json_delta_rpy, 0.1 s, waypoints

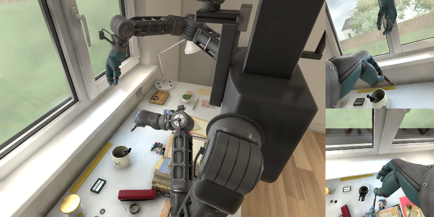R 538 -45 1137, -26 45 -86, 78 -43 -46, 28, tips 15 25 124, 23 68 125, 6 68 125, -10 40 65. L 412 -16 974, 62 -23 -75, -78 -32 -54, 0, tips 15 -36 124, 17 -57 125, 7 -45 63, -10 -43 56. Base. Camera 69 525 1503, 32 -75 -58, -92 -39 -1

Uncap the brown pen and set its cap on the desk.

{"right": {"position": {"x": -18.5, "y": -24.3, "z": -13.6}, "rotation": {"roll": 3.0, "pitch": 0.6, "yaw": 7.0}, "grip": 0.34, "thumb": {"thumb_x": -0.1, "thumb_y": -2.2, "thumb_z": 0.4}, "index": {"index_x": 0.5, "index_y": 2.6, "index_z": 0.5}, "middle": {"middle_x": 0.0, "middle_y": 1.5, "middle_z": 0.5}, "ring": {"ring_x": 0.0, "ring_y": 0.8, "ring_z": 1.1}}, "left": {"position": {"x": 0.6, "y": -26.7, "z": -5.8}, "rotation": {"roll": -2.2, "pitch": -0.1, "yaw": -9.0}, "thumb": {"thumb_x": 2.0, "thumb_y": -15.5, "thumb_z": -4.7}, "index": {"index_x": 2.0, "index_y": 14.9, "index_z": -5.9}, "middle": {"middle_x": 0.0, "middle_y": 0.0, "middle_z": 0.7}, "ring": {"ring_x": 0.0, "ring_y": 0.0, "ring_z": -0.1}}, "base": {"forward": 0.3, "left": -0.3, "turn_left": 0.0}}
